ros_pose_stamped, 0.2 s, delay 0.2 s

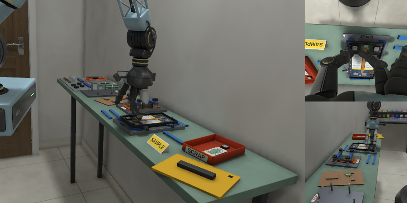R 533 197 71, 0 0 -100, -27 96 0, 10, tips 0 -18 175, 30 125 156, 0 16 178, -30 123 159. Camera 334 -782 360, 25 94 -23, 97 -23 8
pose: {position: {x: 0.5327, y: 0.1968, z: 0.0715}, orientation: {x: -0.135, y: 0.991, z: 0.002, w: 0.003}}
gripper: {position: 0.0101}
thumb: {thumb_x: 0.0000, thumb_y: -0.0177, thumb_z: 0.1754}
index: {index_x: 0.0303, index_y: 0.1253, index_z: 0.1563}
middle: {middle_x: 0.0000, middle_y: 0.0157, middle_z: 0.1778}
ring: {ring_x: -0.0303, ring_y: 0.1226, ring_z: 0.1588}

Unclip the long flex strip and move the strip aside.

pose: {position: {x: 0.5329, y: 0.1971, z: 0.0710}, orientation: {x: -0.135, y: 0.991, z: 0.002, w: 0.002}}
gripper: {position: 0.0258}
thumb: {thumb_x: 0.0000, thumb_y: -0.0302, thumb_z: 0.1799}
index: {index_x: 0.0303, index_y: 0.1242, index_z: 0.1566}
middle: {middle_x: 0.0000, middle_y: 0.0277, middle_z: 0.1818}
ring: {ring_x: -0.0303, ring_y: 0.1243, ring_z: 0.1569}
